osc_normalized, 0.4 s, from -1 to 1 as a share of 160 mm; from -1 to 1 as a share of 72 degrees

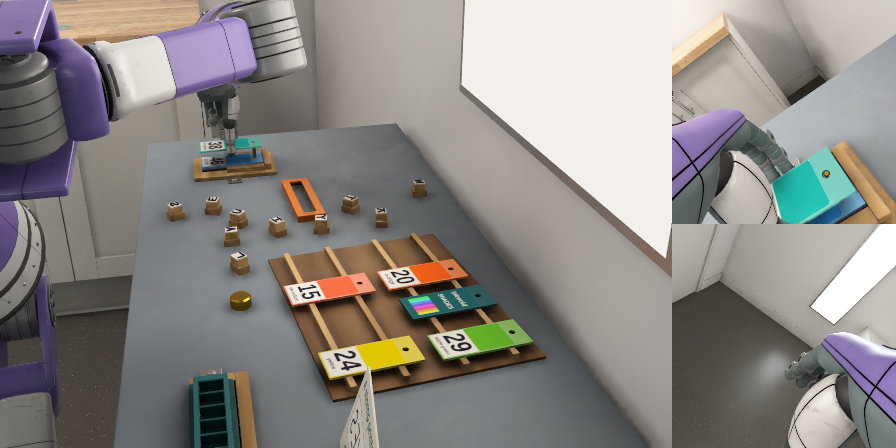R 355 -9 281, 0 0 -100, 100 0 0, 96, tips 15 -12 123, 21 106 124, 4 106 125, -13 107 122. L -461 423 51, -1 2 -100, 100 0 -1, 46, tips 16 -16 124, 24 -77 126, 7 -77 125, -10 -42 58. Base. Camera 904 380 532, -89 15 -43, 18 98 -3

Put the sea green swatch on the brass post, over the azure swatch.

[0.000, 0.000, 0.000, 0.000, 0.000, 0.000, -1.00, 0.000, 0.000, 0.000, 0.000, 0.000, 0.000, 0.000, 0.000, 0.000, 0.000, 0.000, 0.000, -0.007, 0.000, -0.010, 0.000, 0.000, 0.000, 0.34, 0.000, 0.000, 0.000, 0.000, 0.000, 0.000, 0.000, 0.000, 0.000, 0.000, 0.000, 0.000, 0.000, 0.000, 0.000]
